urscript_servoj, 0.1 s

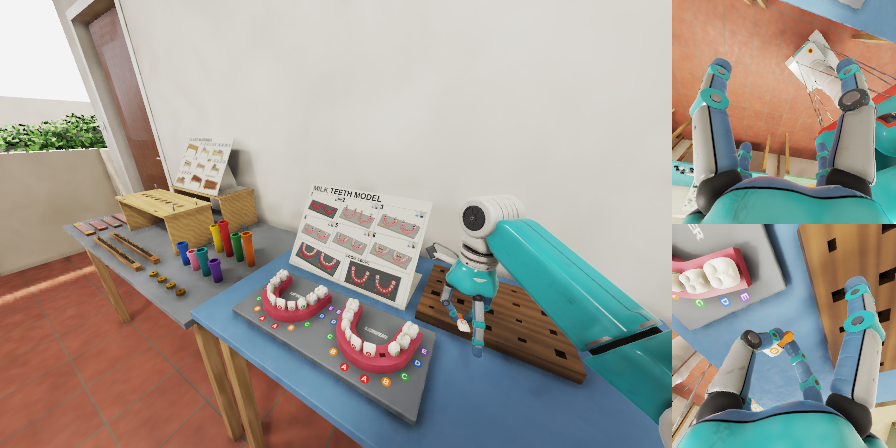R joints 3 13 18 105 13 -112 115, 337 -427 904, 0 1 -100, -62 -79 -1, 5, tips 0 -9 124, 79 0 120, 0 9 124, -79 0 121. L joints 101 39 -52 94 -71 113 -7, 392 90 1363, 0 0 -100, 0 -100 0, 126, tips 0 73 123, 73 0 123, 0 -73 123, -73 0 123. Torso joints 618. Base. Head -29 23. Camera 157 -44 1249, 81 -44 -39, -48 -88 0
servoj([0.0599, 0.2215, 0.3143, 1.8380, 0.2215, -1.9552, 2.0055]) # right
rq_move(244) # right
set_thumb([0.000, -0.009, 0.124]) # right
set_index([0.079, 0.000, 0.120]) # right
set_middle([0.000, 0.009, 0.124]) # right
set_ring([-0.079, 0.000, 0.121]) # right
servoj([1.7577, 0.6860, -0.9155, 1.6378, -1.2377, 1.9708, -0.1303]) # left
rq_move(0) # left
set_thumb([0.000, 0.073, 0.123]) # left
set_index([0.073, 0.000, 0.123]) # left
set_middle([0.000, -0.073, 0.123]) # left
set_ring([-0.073, 0.000, 0.123]) # left
set_torso([0.618])
set_base([0.000, 0.000, 0.0000])
set_head([-0.4982, 0.4013])

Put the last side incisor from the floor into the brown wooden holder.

servoj([0.0602, 0.2699, 0.4228, 1.7799, 0.2408, -1.9346, 2.0055]) # right
rq_move(255) # right
set_thumb([0.000, -0.002, 0.121]) # right
set_middle([0.000, -0.002, 0.118]) # right
set_ring([-0.080, 0.000, 0.120]) # right
servoj([1.7581, 0.6861, -0.9156, 1.6369, -1.2377, 1.9713, -0.1312]) # left
set_base([0.000, 0.000, -0.0001])
